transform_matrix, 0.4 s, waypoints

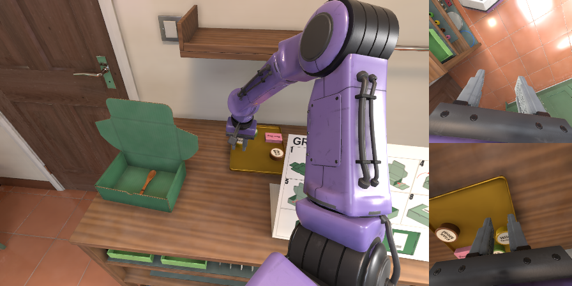R 449 -512 78, 10 -14 -99, 83 56 1, 27. L 455 278 199, 0 0 -100, 0 100 0, 56. Base. Head -44 43. Camera 110 -58 607, 53 -51 -68, -69 -72 0
right matrix: -0.549 0.830 0.098 0.449 0.819 0.558 -0.135 -0.512 -0.167 0.006 -0.986 0.078; gripper: 0.027
left matrix: -1.000 0.002 0.003 0.455 0.002 1.000 -0.005 0.278 -0.003 -0.005 -1.000 0.199; gripper: 0.056
base: 0.000 0.000 0.000
head: -0.768 0.744

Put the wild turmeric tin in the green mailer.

right matrix: -0.548 0.830 0.102 0.502 0.818 0.557 -0.143 -0.594 -0.176 0.005 -0.984 0.060
left matrix: -1.000 0.002 0.002 0.455 0.002 1.000 -0.004 0.278 -0.002 -0.004 -1.000 0.199
base: 0.000 0.000 -0.001
